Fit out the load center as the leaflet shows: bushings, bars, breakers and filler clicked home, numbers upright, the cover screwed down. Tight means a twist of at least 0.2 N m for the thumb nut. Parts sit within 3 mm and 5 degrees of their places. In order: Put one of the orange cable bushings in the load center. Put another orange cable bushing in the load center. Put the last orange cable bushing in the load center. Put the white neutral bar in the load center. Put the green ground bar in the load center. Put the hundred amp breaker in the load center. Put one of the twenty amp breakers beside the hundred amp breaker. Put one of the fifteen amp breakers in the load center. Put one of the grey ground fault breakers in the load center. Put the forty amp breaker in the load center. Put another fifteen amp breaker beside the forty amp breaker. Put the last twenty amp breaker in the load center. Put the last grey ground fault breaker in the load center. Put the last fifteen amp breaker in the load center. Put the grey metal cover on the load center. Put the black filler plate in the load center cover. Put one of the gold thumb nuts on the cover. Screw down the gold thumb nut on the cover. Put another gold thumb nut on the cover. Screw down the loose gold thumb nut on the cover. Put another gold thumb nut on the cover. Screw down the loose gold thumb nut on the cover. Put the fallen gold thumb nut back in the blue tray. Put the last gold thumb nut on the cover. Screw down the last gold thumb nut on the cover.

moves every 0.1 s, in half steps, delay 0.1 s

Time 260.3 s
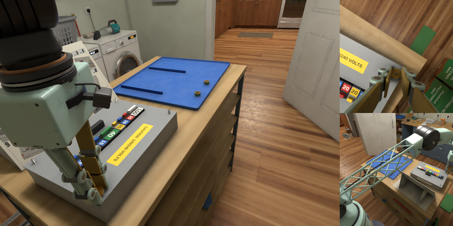C534 R455582312500600500489500401024e385458398

R502500501500516500500
R502500501500532500500
R502500501502540501500
R502500501502538501500
R502500501500526500500
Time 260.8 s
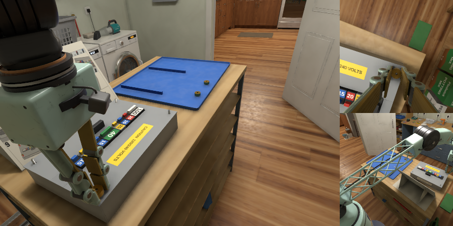C534 R455582312500600500467500405024e385458398

R502500501501510498500
hold
hold
R502500501501526498500
R502500501501550498500
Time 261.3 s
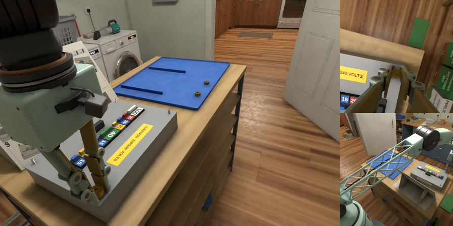C534 R455582312500600500459500409024e385458398

R502500501501542498500
hold
hold
hold
R500498500501500498511
hold
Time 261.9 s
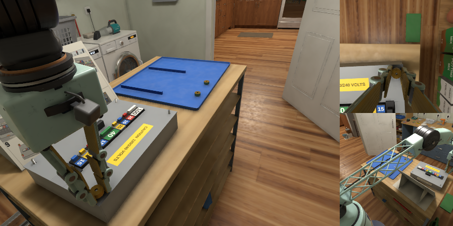C534 R455582312500600500439500421024e385458398

hold
R500500500
R500502500500482500500
R500500500500450500500
R500500500500424500500
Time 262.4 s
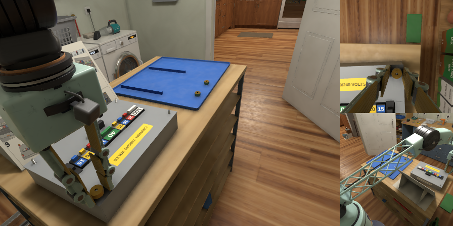C534 R455582312501600500442501419035e384458398

R500500500500416500500
R500500500500416500500
R500500500500428500500
R500500500500460500500
hold
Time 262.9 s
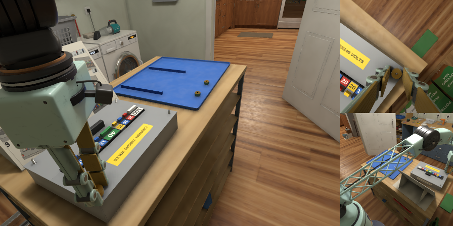C534 R455582312500600501507501400035e385458398

hold
R500500500500500500465
hold
hold
hold
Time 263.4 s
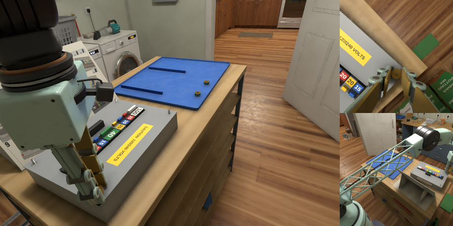C534 R455582312500600501513501401025e385458398

hold
hold
R499500502500502500500
R499500502500514500500
R499500502500530500500
R499500502500540500500
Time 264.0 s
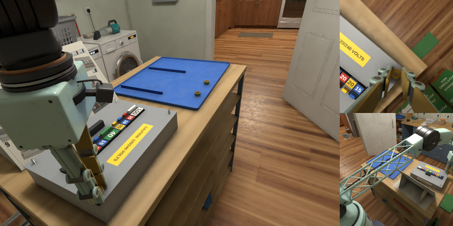C534 R455582312500600501507501400024e385458398

R499500502500542500500
R499500502500528500500
R499500502500512500500
hold
hold
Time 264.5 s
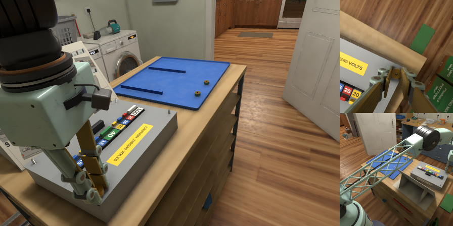C534 R455582312500600501483501401024e385458398

R500500500
hold
hold
hold
R500500500500500500511
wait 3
R500500500500492500500
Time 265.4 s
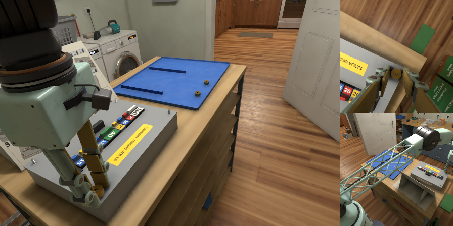C534 R455582312500600501483501401035e385458398

R500500500500464500500
R499500502500434500500
R499500502500418500500
R500500500498416499500
R500500500498416499500
